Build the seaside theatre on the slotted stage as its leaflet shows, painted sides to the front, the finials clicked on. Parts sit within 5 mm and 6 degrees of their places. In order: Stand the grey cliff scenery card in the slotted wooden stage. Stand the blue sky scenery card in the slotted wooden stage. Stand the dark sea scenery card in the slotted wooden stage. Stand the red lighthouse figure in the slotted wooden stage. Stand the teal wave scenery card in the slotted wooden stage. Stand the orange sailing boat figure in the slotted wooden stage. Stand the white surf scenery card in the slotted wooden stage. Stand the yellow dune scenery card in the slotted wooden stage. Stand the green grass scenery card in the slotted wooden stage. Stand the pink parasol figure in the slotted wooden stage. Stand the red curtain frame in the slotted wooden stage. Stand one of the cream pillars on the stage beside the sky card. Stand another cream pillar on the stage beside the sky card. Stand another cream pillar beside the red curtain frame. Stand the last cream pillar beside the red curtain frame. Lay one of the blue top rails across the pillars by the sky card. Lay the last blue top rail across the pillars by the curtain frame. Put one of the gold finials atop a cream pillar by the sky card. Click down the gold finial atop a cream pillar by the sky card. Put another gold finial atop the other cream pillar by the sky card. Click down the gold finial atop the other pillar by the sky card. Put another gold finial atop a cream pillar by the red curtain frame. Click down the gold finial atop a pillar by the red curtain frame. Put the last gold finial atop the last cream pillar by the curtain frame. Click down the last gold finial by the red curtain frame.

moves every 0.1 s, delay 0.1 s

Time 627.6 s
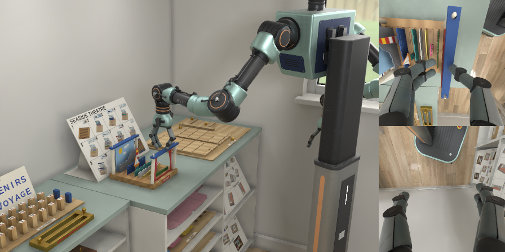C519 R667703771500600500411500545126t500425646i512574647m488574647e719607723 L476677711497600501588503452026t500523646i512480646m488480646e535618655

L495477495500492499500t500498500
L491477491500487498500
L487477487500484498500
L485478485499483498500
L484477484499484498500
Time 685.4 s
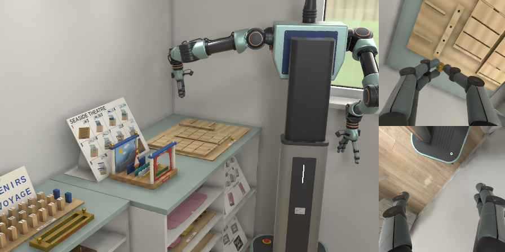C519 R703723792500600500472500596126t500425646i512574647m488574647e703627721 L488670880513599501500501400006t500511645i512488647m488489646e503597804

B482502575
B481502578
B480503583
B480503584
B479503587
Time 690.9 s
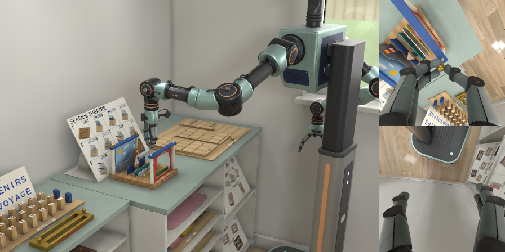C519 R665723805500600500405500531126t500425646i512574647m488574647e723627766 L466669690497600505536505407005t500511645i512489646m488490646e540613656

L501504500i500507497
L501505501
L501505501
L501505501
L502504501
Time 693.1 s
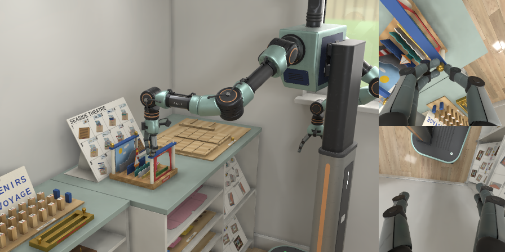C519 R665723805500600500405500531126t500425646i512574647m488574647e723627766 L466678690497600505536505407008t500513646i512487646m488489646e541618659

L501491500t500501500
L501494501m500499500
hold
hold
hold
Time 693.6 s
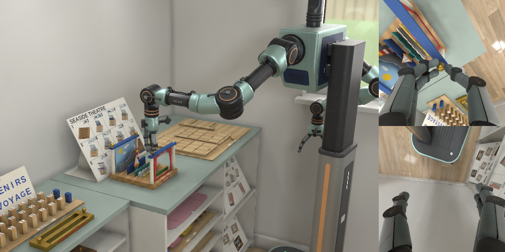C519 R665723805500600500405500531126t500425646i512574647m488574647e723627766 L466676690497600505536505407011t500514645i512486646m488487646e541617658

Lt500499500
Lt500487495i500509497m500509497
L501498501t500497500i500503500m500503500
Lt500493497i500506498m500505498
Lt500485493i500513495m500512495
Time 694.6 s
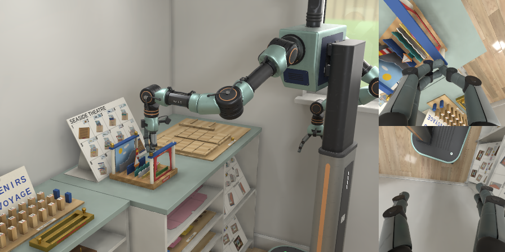C519 R666723805500600500405500531126t500425646i512574647m488574647e723627766 L465676690497600505536506407000t500505643i512494645m488494645e541617658

L501506501i500495502m500495502
L501506500t500501500i500494503m500495502
Li500494503m500494502
Li500493504m500494503
Lm500494503
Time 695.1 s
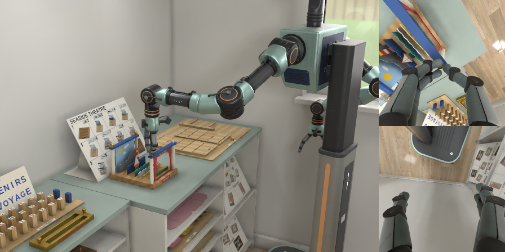C519 R666723805500600500405500531126t500425646i512574647m488574647e723627766 L466676690497600505536506407001t500511646i512493645m488492645e541617658

Lt500499500
Lt500495500i500503501m500503501
Lm500504501
L501508500t500496500i500503501m500504501
L501511500499500499500t500495497i500501499m500501499
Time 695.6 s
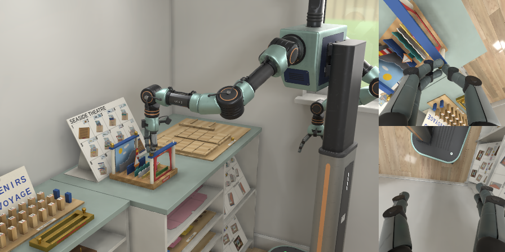C519 R666723805500600500405500531126t500425646i512574647m488574647e723627766 L466676690497600505536506407000t500508646i512496646m488495646e541617658

L501514500
L501517500
L500517499t500494498i500502500m500502500
hold
L500513498
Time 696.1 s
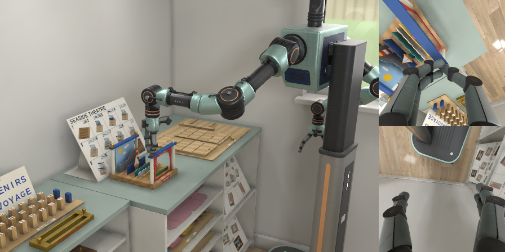C519 R666723805499600500405500531126t500425646i512574647m488574647e723627766 L466676691496600504536506407000t500508645i512496644m488495644e541618660

L500508498
L500506499
L500506499
Lt500493497i500503500m500503499
hold
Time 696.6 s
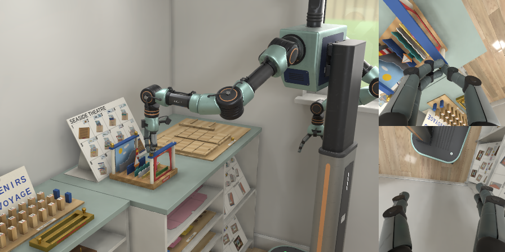C519 R666723805500600500405500531126t500425646i512574647m488574647e723627766 L465676690497600504536505407000t500507645i512496645m488495645e541617659

Lt500491496i500504499m500505499
L501503500
L500499500t500491496i500505498m500506498
L500498500
L501498500t500491496i500506498m500507497
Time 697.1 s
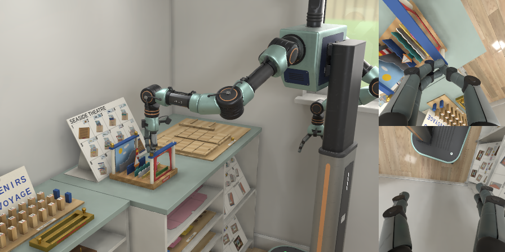C519 R666723805500600500405500531126t500425646i512574647m488574647e723627766 L466676690497600504536505407000t500504644i512496645m488496646e541617659

Lt500490495i500507497m500507497
L502498501
Lt500489494i500508496m500508496
Lt500488494m500509496
Lt500488493i500509496
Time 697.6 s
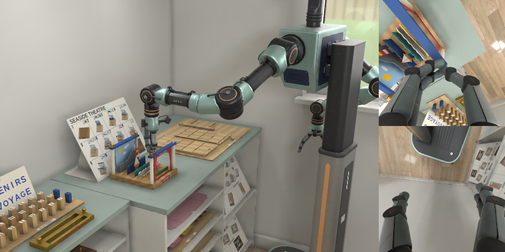C519 R665722805500600500405500531126t500425646i512574647m488574647e723627766 L466675690498600504536505407000t500503644i512497645m488497645e541617658

L500499501t500487493m500510496
Lt500490495i500508497m500507497
Lt500496498i500503499m500503499
Lt500501500i500499500m500499500
Li500499501
Lm500499500
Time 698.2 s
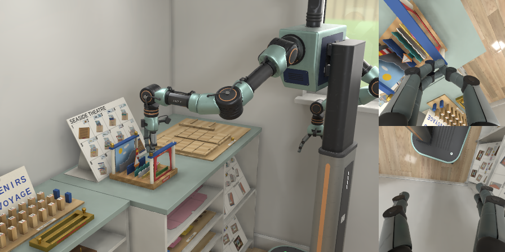C519 R665723805500600500405500531126t500425646i512574647m488574647e723627766 L465675690498600504536505407000t500505644i512496645m488496646e541617659

Lt500504501i500495501m500495501
L501498500t500512501i500488501m500488501
L501497500t500517501i500484501m500484501
L501494501i500487500
L501487501
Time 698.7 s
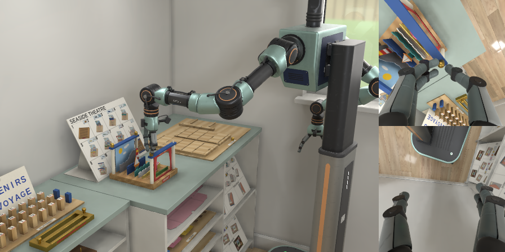C519 R665723805500600500405500531126t500425646i512574647m488574647e723627766 L465675690498600504536505407021t500519645i512482647m488482647e541617659

L502482501500499500500
L505484502500494500500
L509491506501489501500
L514496509501485501500
L518499513501483501500
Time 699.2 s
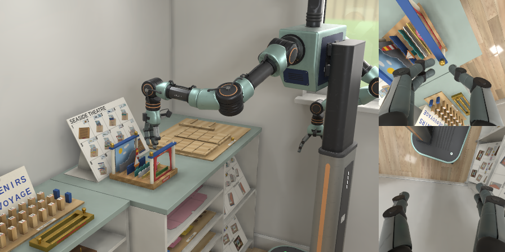C519 R665723805500600500405500531126t500425646i512574647m488574647e723627766 L468669692496600504549506413027t500522645i512479646m488479647e542611654

L521501515501482501500
L522502516501482500500
L523502516502481500500
L521502515502481500500
L522502515502481500500
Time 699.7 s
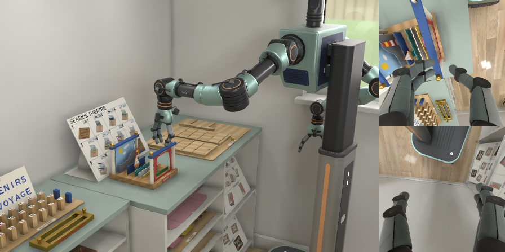C519 R665723805500600500405500531126t500425646i512574647m488574647e723627766 L479670700493600505574508434027t500522645i512479646m488479647e544605647

L521502515502482500500
L521501515501483500500
L521501515501485500500
L518500513501488500500
L513500509501492500500
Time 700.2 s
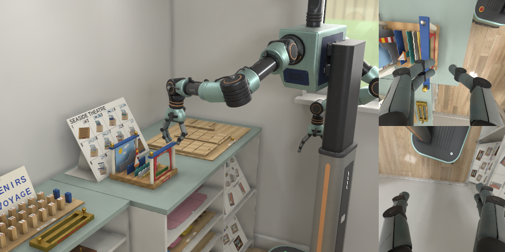C519 R665723805500600500405500531126t500425646i512574647m488574647e723627766 L489671707492600505590509457027t500522645i512479646m488479647e545601645

L507500505
hold
hold
L501499500
B500500497
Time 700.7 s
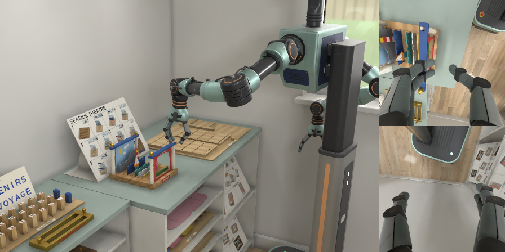C519 R665723805500600500405500531126t500425646i512574647m488574647e723627766 L491672708492600505591510460027t500522645i512479646m488479647e545601645

B500499489
B500498478
B499497467
B499496456
B499496447
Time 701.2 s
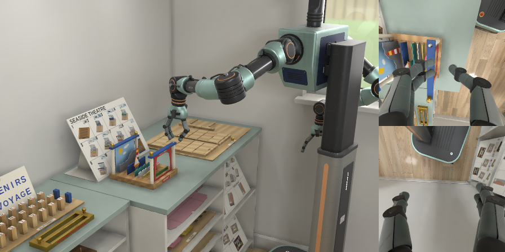C519 R672723804500600500408500539126t500425646i512574647m488574647e726627759 L489672723492600506587509452027t500522645i512479646m488479647e538601655

B499495438
B499494432
B499494426
B499494420
B498493418
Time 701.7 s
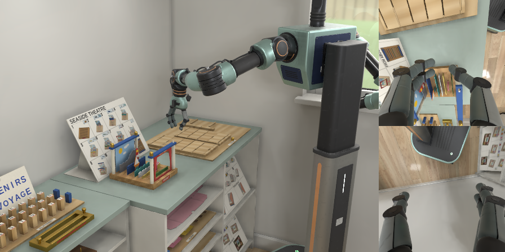C519 R689723797500600500421500561126t500425646i512574647m488574647e731627740 L492672764494600507573509432027t500522645i512479646m488479647e522601686

B498493417
B499493419
B499493420
B499494424
B498494430
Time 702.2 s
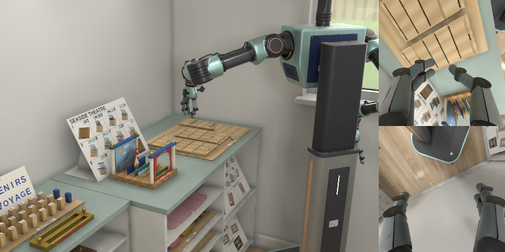C519 R707723784500600500442500581126t500425646i512574647m488574647e730627718 L509672810496600509550509414027t500522645i512479646m488479647e515601726

B499495436
B499495445
B499496454
B499497465
B500498475
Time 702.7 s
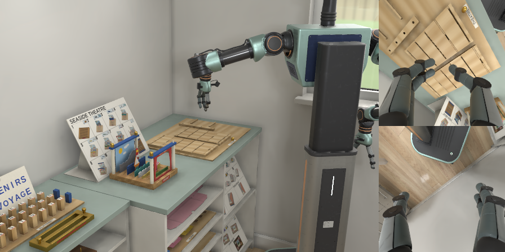C519 R716723773500600500458500591126t500425646i512574647m488574647e726627703 L526672835498600509533509406027t500522645i512479646m488479647e517601752

B500499486
hold
hold
hold
L508505498500497500500 B500500500
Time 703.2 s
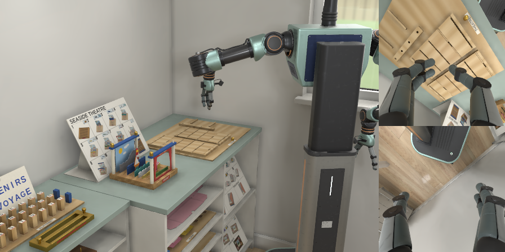C519 R717723771500600500460500592126t500425646i512574647m488574647e725627702 L529672838498600509530509405027t500522645i512479646m488479647e517601756

L516511497500493500500
L523518496499489500500
L526521495499485500500
L528522495499483500500
L527522494499482500500
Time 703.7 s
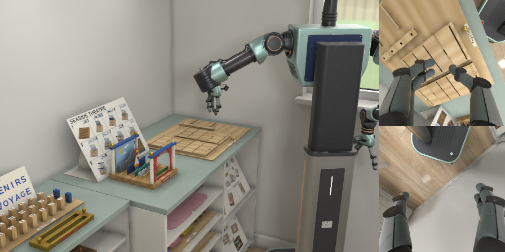C519 R717723771500600500460500592126t500425646i512574647m488574647e725627701 L539681836497600508550508414027t500522645i512479646m488479647e527622754

L526521495500482500500
L525521495499481500500
L526521495499481500500
L526521495499482500500
L527523494499482500500
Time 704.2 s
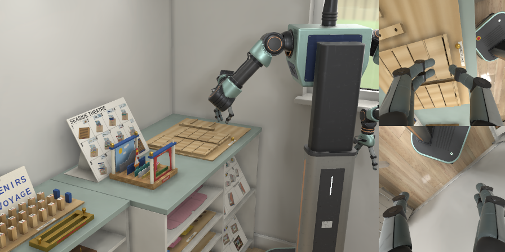C519 R717723771500600500460500592126t500425646i512574647m488574647e725627701 L552693834495600505575507434027t500522645i512479646m488479647e545641753

L528524494499482500500
L525521494499486500500
L520516496500490500500
L513510498500494500500
L505504499
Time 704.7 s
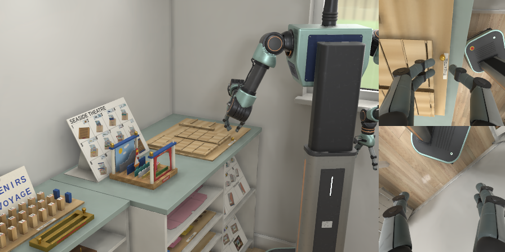C519 R717723771500600500460500592126t500425646i512574647m488574647e725627701 L564702831495600503588506453027t500522645i512479646m488479647e562652751

hold
hold
hold
hold
L501506501
L501513501
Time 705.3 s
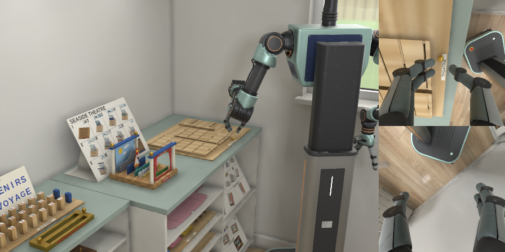C519 R717723771500600500460500592126t500425646i512574647m488574647e725627701 L564703831495600503588506453027t500522645i512479646m488479647e563652751

L501520501
L500522501
L500519500
L500514500
hold
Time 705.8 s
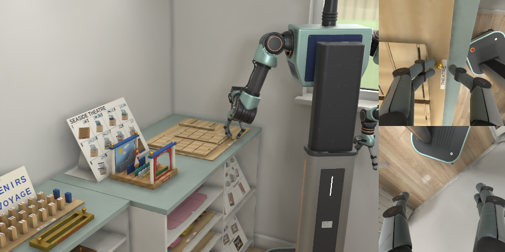C519 R717723771500600500460500592126t500425646i512574647m488574647e725627701 L564713832495600502588506453027t500522645i512479646m488479647e567654751

hold
hold
L500500499
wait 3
L499499500t500495500i500505500m500505500
L497499501
